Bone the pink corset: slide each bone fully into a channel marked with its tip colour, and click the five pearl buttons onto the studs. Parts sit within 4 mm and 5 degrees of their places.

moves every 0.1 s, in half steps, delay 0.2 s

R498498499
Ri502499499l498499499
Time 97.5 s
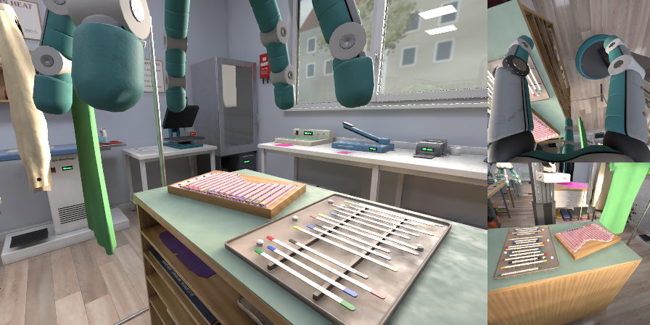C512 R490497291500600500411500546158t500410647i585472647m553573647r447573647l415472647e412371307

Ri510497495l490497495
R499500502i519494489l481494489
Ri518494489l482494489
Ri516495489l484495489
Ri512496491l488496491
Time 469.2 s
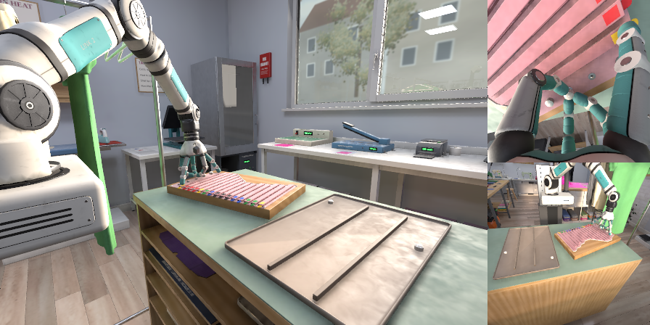C512 R448565486506600496418507557013t500486633i602467638m509512632r491512633l398467637e425444406

R499504496i503499498
R499504496l497499497
R499504496
hold
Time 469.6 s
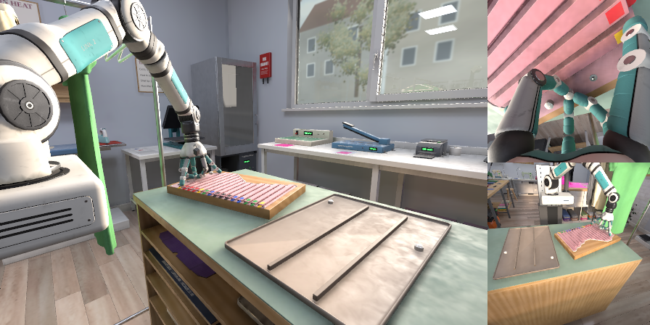C512 R448566486506600496418508557013t500486633i607466635m509512632r491512632l394466636e425444407

Rm499499500
hold
hold
R501498498500500500500r500499499
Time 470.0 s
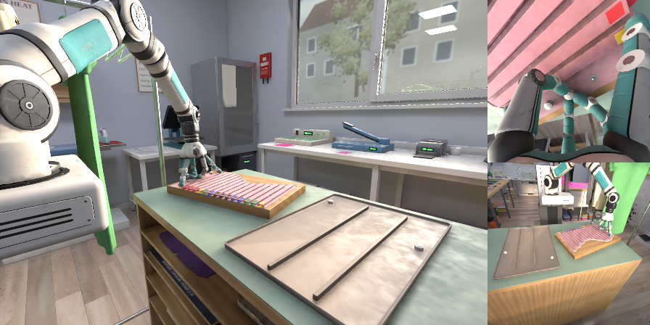C512 R448566486507600496418508557013t500486633i607465634m509512633r491512632l393465635e425445407

hold
hold
hold
Rt500501500
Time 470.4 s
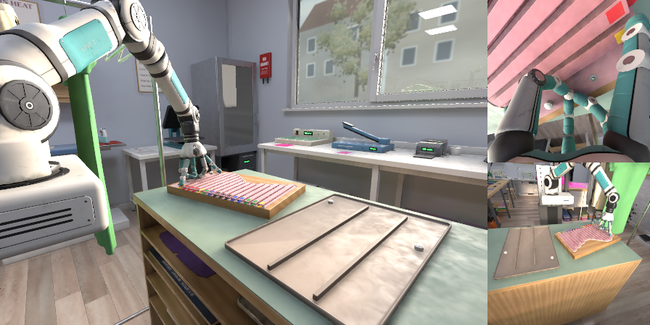C512 R448566486507600496418508557014t500486633i607465634m509512633r491512632l394466635e425445407

hold
hold
hold
R501498498500500500500i500500499r500499500l498499498
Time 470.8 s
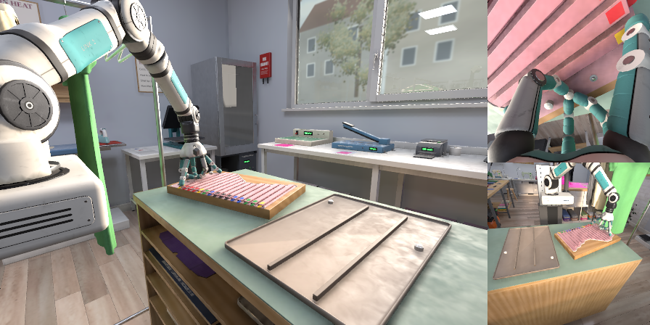C512 R448566486507600496418508557014t500486633i607465634m509512633r491512632l394466635e425445407

Rt500501500i500500499m500499500r500499500l499500499
Rt500499500i501500500m500501500r500501500l499500500
Rm501501500r500501500
Rt500498500i500500501r499501500
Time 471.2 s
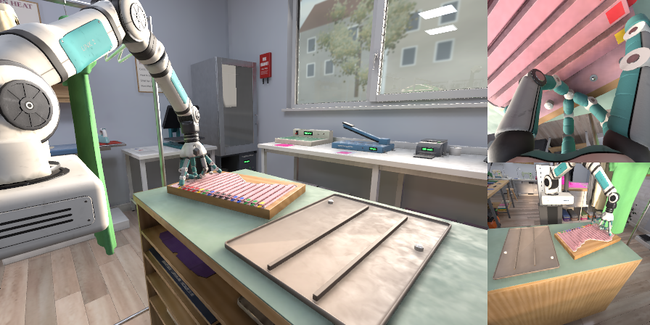C512 R448566486507600496418508557014t500486634i608465633m509512633r491512633l394466636e425445407

Rm501501500r499501500l498499499
Rt500496500m502503500r497503500l497499497
Rt500494500i501500499m503505500r497505500l499499499
Rt500495499i503499497m502504500r498503500l498499498
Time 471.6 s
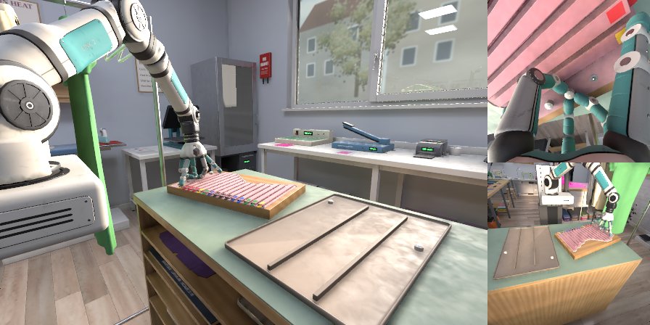C512 R448566486507600496418508557018t500483634i608465634m510514633r490514633l392465633e425445407

Ri504498496r499502500l496499496
hold
hold
R499494498i504499496m500500499l495498495
R494482498501502502500
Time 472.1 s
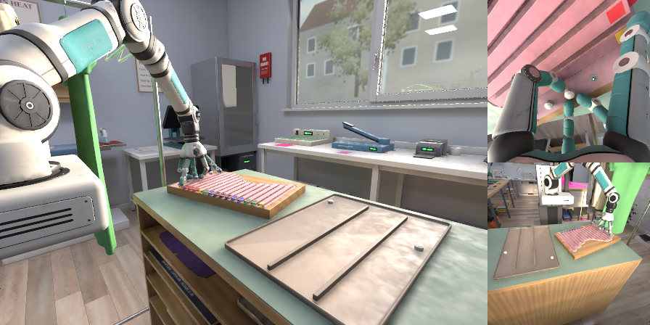C512 R448566486507600496418508557027t500478632i610464632m512518633r488517633l392465634e425445407

R489474501504502507500
R481480510506500510500i504499496
R476492514506500510500l498499498
R483502510505500505500
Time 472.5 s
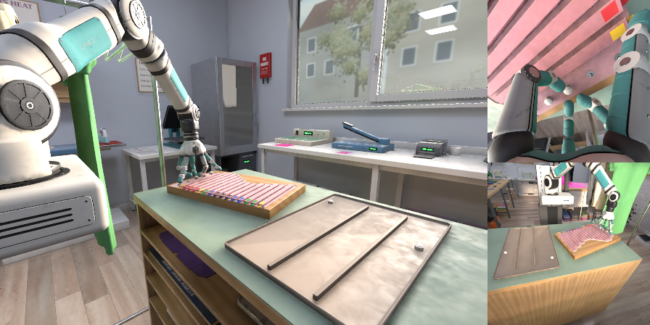C512 R446562487504600497418504557027t500478633i610464632m512518632r488517633l391464633e425443405

R493506502
R499512498
R501516496l496499496
hold
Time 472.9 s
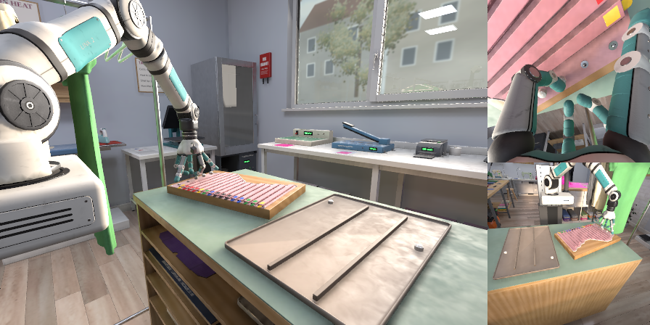C512 R443563489500600500418500557027t500478632i611464631m512518632r488517633l392464633e424444406

hold
Rt500498504
hold
Rt500498505
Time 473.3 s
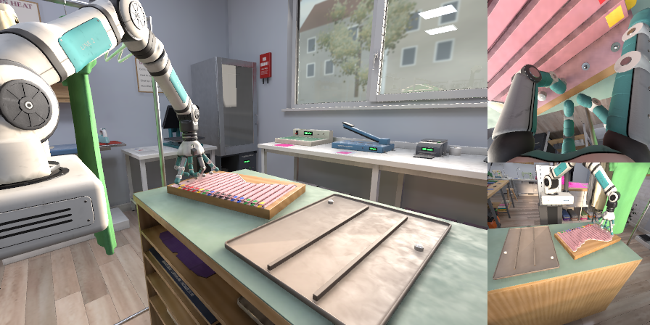C512 R443564489501600500418501558026t500480630i611464631m512518632r488517633l392465633e425444407

Rt500497505
hold
Rt500496505
Rt500496505
R499510498
R499504498t500496505
R501486498t500496506
R510468492t500496505
R543466476501502502500
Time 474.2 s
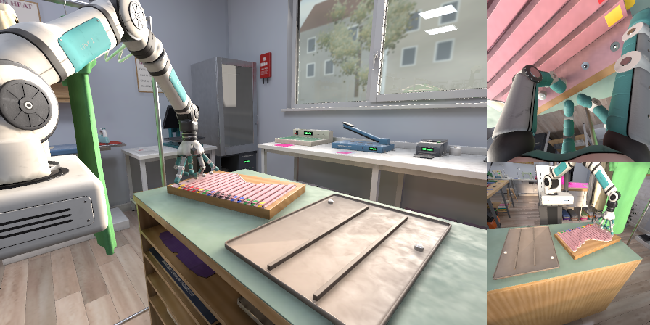C512 R443564489501600500418501558027t500479633i611464631m512518632r488517633l392465633e424444406

R577476460501506502500t500502497
R597492453500506500500t500503496
R601500454500506500500
R599504451500506500500
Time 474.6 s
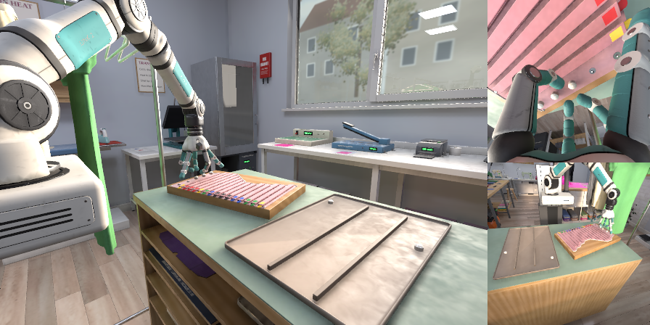C512 R454559484500600500420500560028t500477635i611464631m512518632r488517633l392465633e430440401

R599502451500508500500
R601502452501508498500
R601502452499506498500
R601502452498506499500
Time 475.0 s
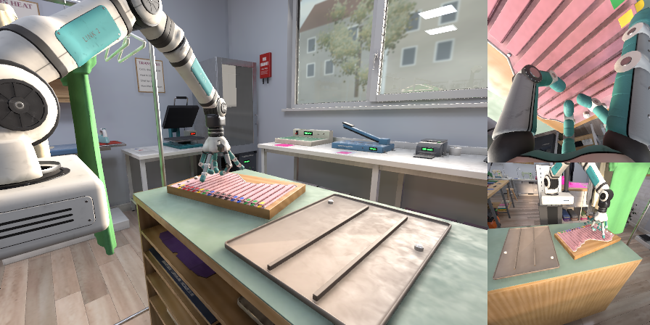C512 R476559474499600500423499564027t500479633i611464631m512518632r488517633l392465633e440440397

R599502451500506500500
R601502452501506498500
R599502451501508498500
R599504451500508500500
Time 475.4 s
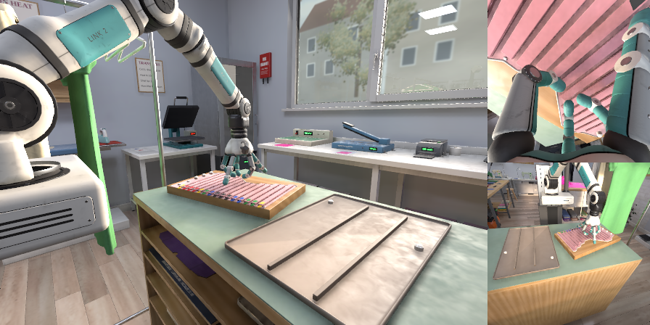C512 R498560465500600500426500567027t500479633i611464631m512518632r488517633l392465633e450442393

R601502452500506500500
R601504452501506498500
R601502452501506498500
R599502451500508500500
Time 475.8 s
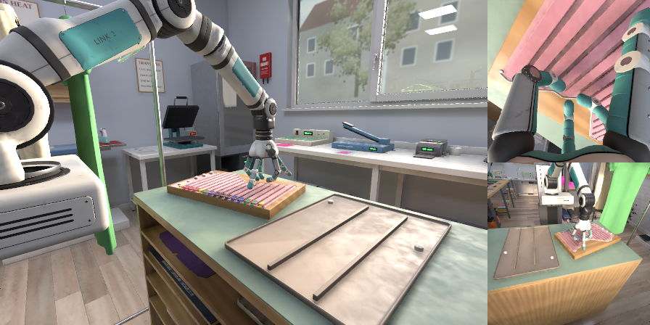C512 R519561455499600500429500570027t500479633i611464631m512518632r488517633l392465633e461448390

R599502451500508500500
R601504452501506498500
R601504452501506498500
R595502454501506498500
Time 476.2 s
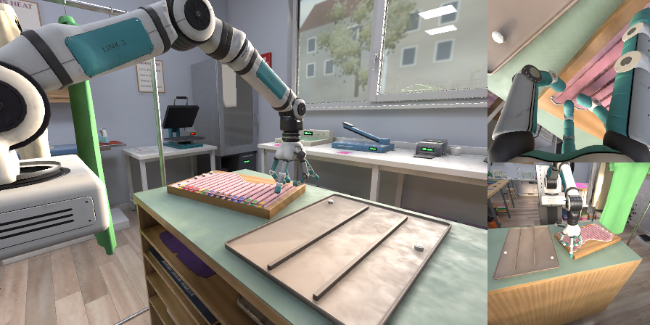C512 R541562445499600500433499574027t500479633i611464631m512518632r488517633l392465633e471457386

R585502458501506498500
R564502469
R543502478500504500500
R522498487
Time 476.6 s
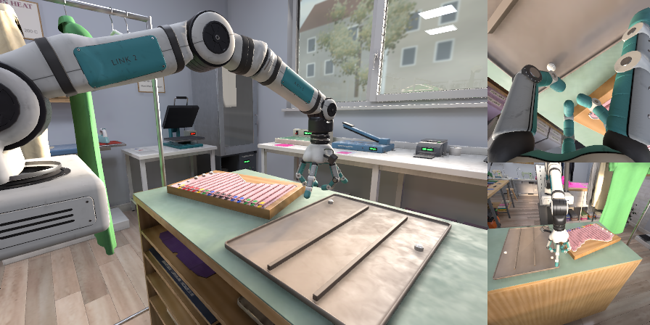C512 R560563436500600500436500577027t500479633i611464631m512518632r488517633l392465633e480470382

R508498494
hold
R501498498
hold
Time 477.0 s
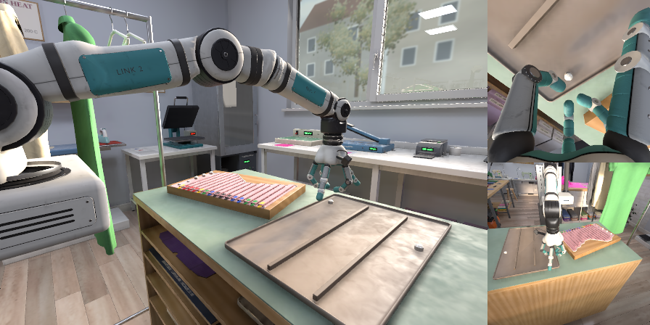C512 R565563434499600500437500578027t500479633i611464631m512518632r488517633l392465633e482473382

R499498498
hold
hold
hold
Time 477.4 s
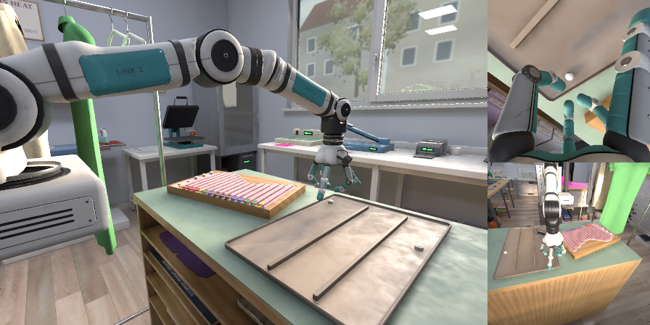C512 R565563434500600500437500578027t500479633i611464631m512518632r488517633l392465633e482474382

hold
hold
R498498499
hold
hold
R497498497
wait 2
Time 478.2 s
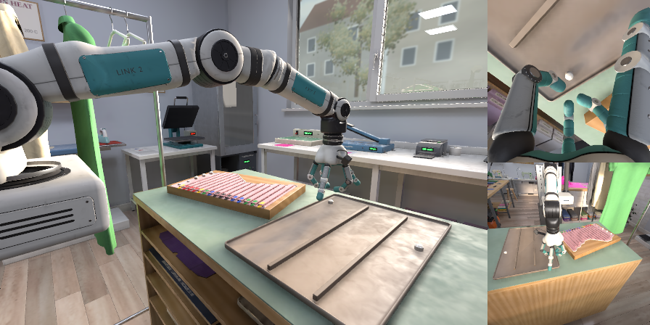C512 R565564434500600500437500578027t500479633i611464631m512518632r488517633l392465633e482473382

hold
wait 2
R499516487
R502534478
R502542478
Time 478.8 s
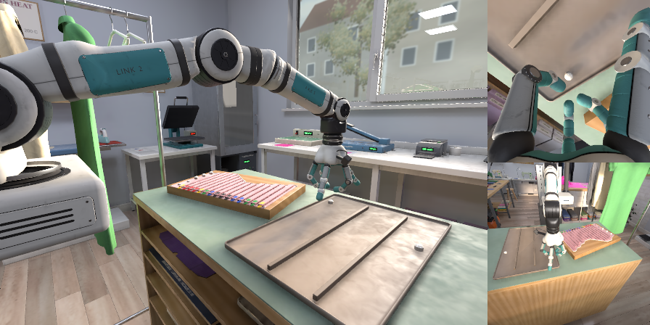C512 R565565434500600500437500578027t500479633i611464631m512518632r488517633l392465633e482473382

R502536486
R503524490
R504510491
R505502489
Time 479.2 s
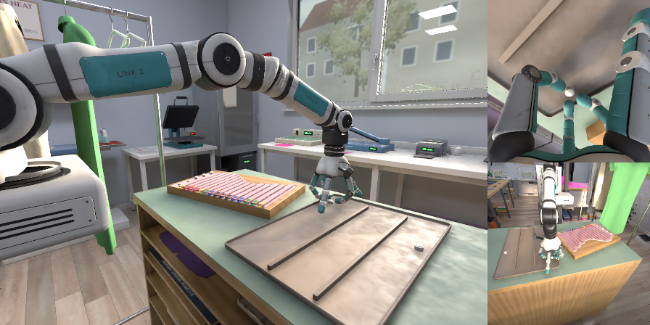C512 R566573430499600500437500578027t500479633i611464631m512518632r488517633l392465633e483476381

R505502489
R504504491
hold
R501500496
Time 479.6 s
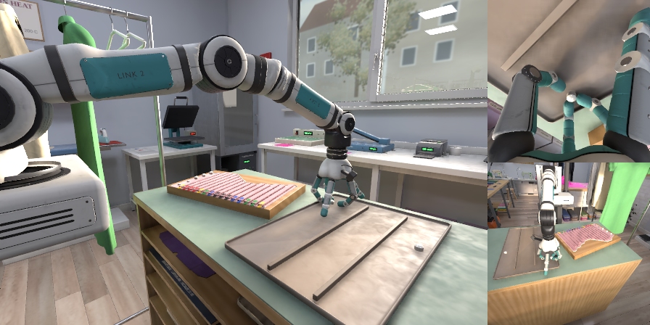C512 R567574429500600500437500578027t500479633i611464631m512518632r488517633l392465633e484477380

hold
Rt500499500
R499500498r499500500
hold
Rt500503500i502499498m499497500r501497500
Rt500504501m498496501r502496501
hold
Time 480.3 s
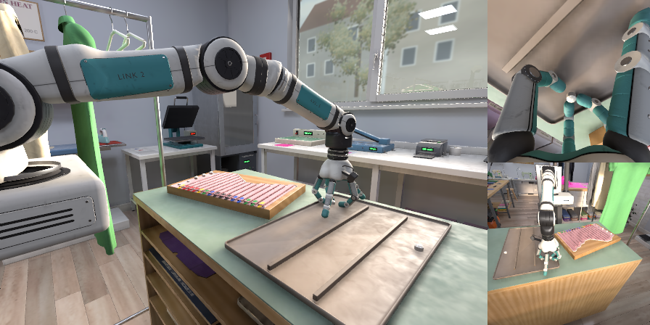C512 R567574429500600500437500578027t500479632i611464631m512517632r488518632l392465633e484478380

Rt500504500m497496500r503496500
Rt500505500m497496500r503496500
Rt500505500m497496500r503496500
Rt500505500m497496500r503496500
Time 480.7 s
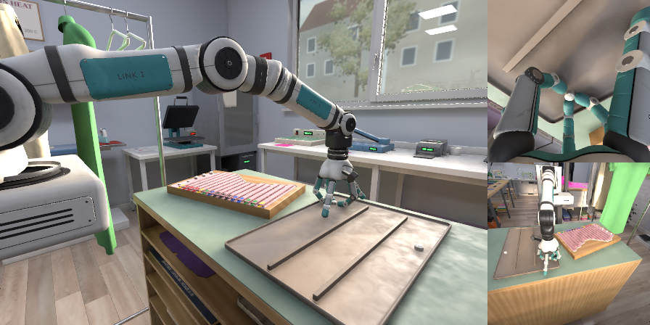C512 R567574429500600500437500578017t500484633i612464630m510513633r490513633l392465633e484478380

Rt500501499i501500499m499499499r501499499
Rt500502497i498501502m498498497r502498497l498500499
Ri496501504l501500501
Ri495502504l502501502
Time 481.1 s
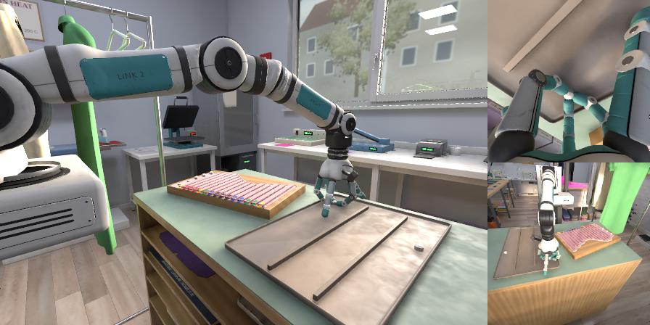C512 R567573429500600500437500578013t500486633i612464630m509512633r491512633l392465633e484478380

Ri495501504r501498499l503501503
hold
Ri494502505m499498499l502501502
hold
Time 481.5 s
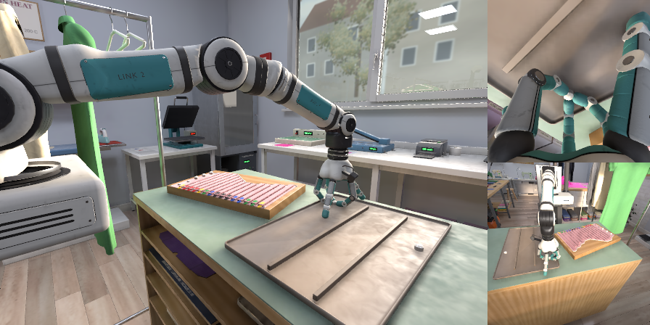C512 R567574428500600500437500578013t500486632i608465633m508512632r491512632l394465635e484478380

R499492498i496502503
R499478498
R496458499501500498500
R491442502i496501503
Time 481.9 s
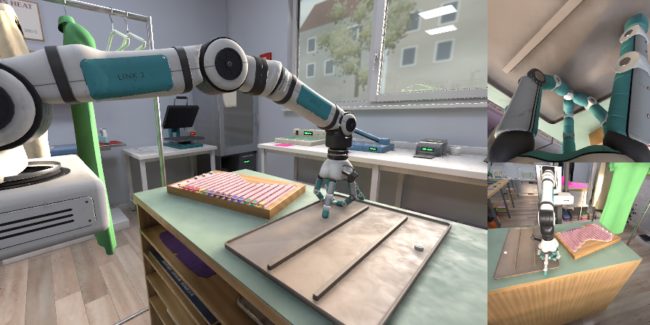C512 R567573428499600500437500578013t500486632i605466636m509512632r491512633l395466637e484477380

R482440506501498498500
R469452508
R452466517500496500500
R436480523500496500500
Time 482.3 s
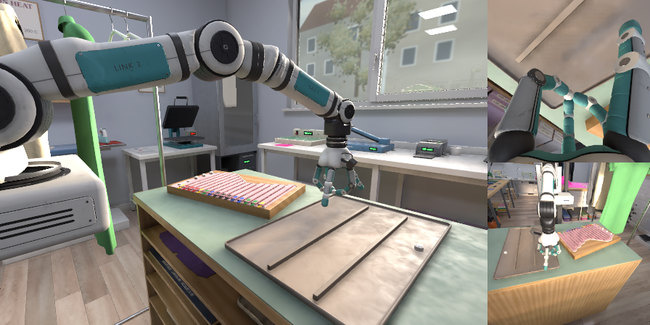C512 R565562429501600500437500577013t500486632i601467639m509512632r491512633l396466637e480466379

R420490529500496500500
R407494534499494498500
R399496538499492498500
R395498537500494500500
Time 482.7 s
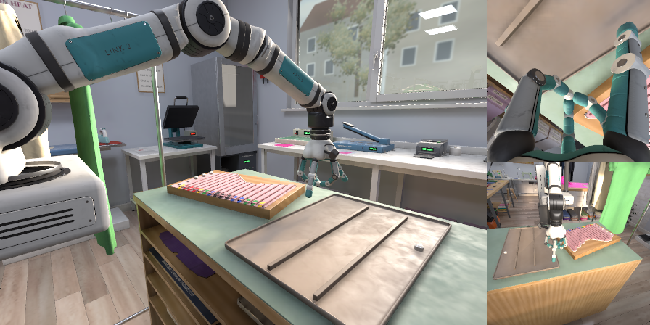C512 R551559435501600500434501575013t500486632i600468640m509512632r491512633l396466637e471453382

R395498537500494500500
R395498537501494498500
R395498537501494498500
R395498537500494500500
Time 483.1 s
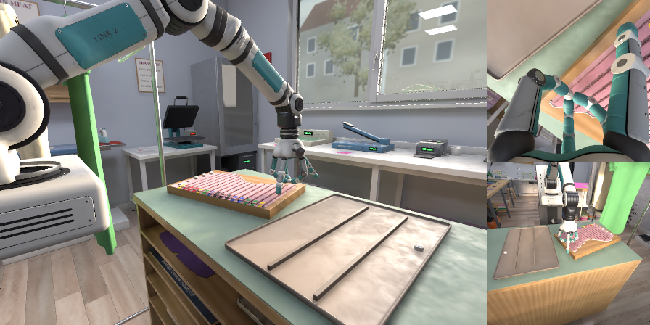C512 R529559443503600500431502572013t500486632i600468640m509512632r491512633l396466637e460442385

R395498537500492500500
R397498537500492500500
R397498537501494498500
R397496537501494498500
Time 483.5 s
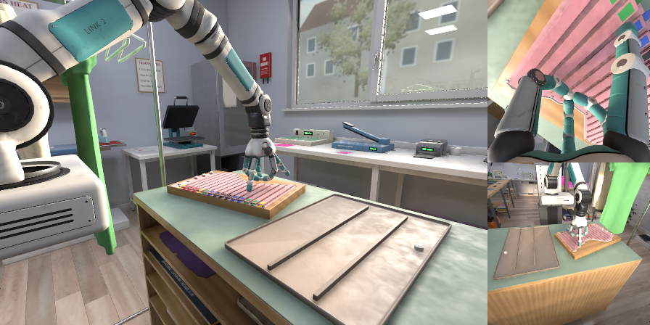C512 R506559452505600500427503568013t500486632i600468640m509512632r491512633l396466637e449436388

R395498537500494500500
R395498537500494500500
R395498537501494498500
R397496537501492498500
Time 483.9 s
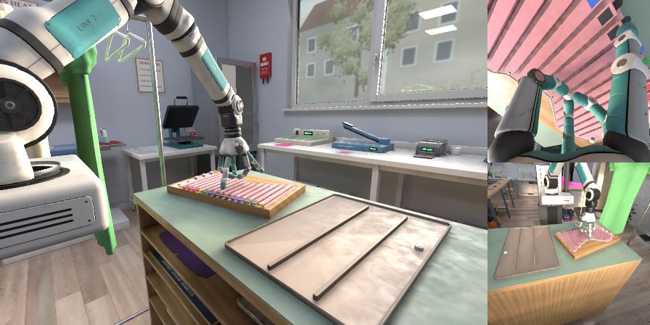C512 R484559460506600500424505565013t500486632i600468640m509512632r491512633l396466637e439433391

R397498537500492500500
R398498535500494500500
R402498535501494498500
R411498531501494498500
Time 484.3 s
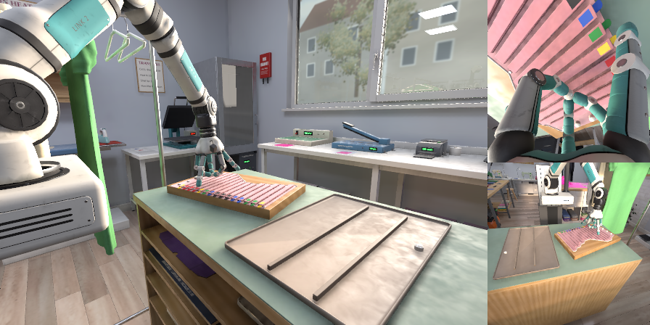C512 R462559469508600500421506561013t500486632i600468640m509512632r491512633l396466637e429432394

R428504525500496500500
R446510519500496500500
R464516511
R481520503
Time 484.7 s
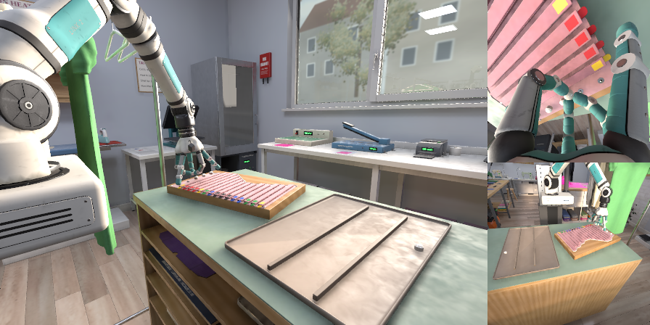C512 R445559475509600500419507558013t500486632i600468640m509512632r491512633l396466637e422433398

R494516498
R499506498
R501500498502500501500
hold
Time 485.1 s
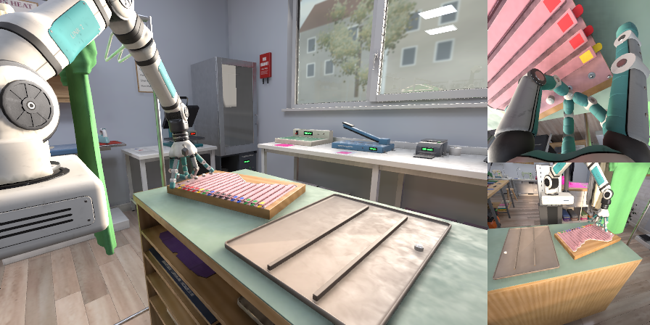C512 R441563477509600500418508557013t500486632i600468640m509512632r491512633l396466637e421435400

hold
R499502498t500501500i501500499m499499499
R499508498i502499498r502499498
R499510496l498499498
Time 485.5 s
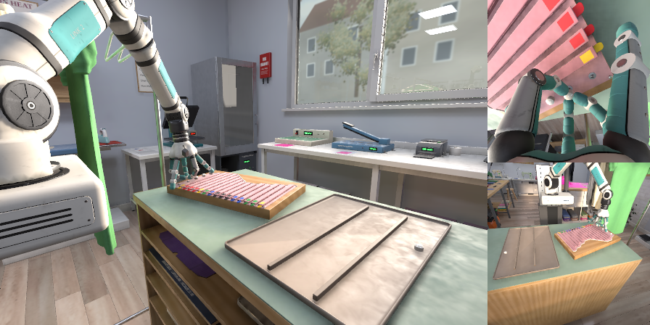C512 R441564477509600501418507557013t500486632i600468640m509512632r491512633l396466637e421435400

R501506496t500501499r501499499l497499498
R501504496i502499498m499500499l497499497
R501504498i503499498l496499497
Ri503499498
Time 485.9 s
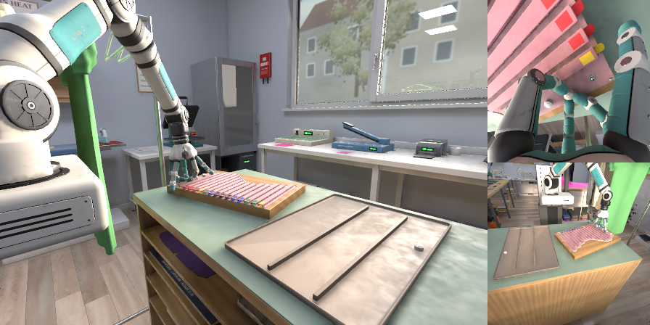C512 R441566477509600500418507557013t500486633i602467638m509512632r492512632l395466636e421436400

Ri503499498l501500500
Rl499499499
Rl499499499
Ri501500499m500499500l500500499
Rl500500499
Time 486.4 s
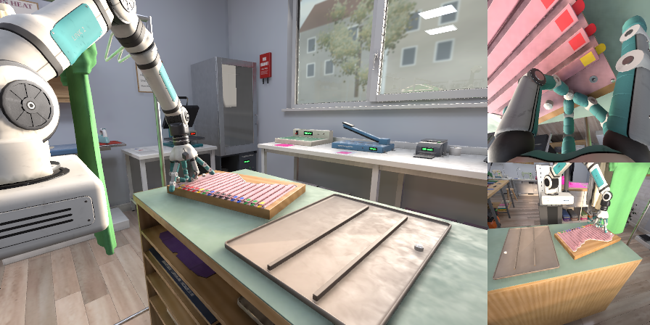C512 R441566477509600500418507557013t500486632i606466635m509512632r491512632l392465633e421436401

Ri501500499l501500500
hold
Rt500501500m499500500
Rt500501500r500499500
Rt500499500m500501500r500501500
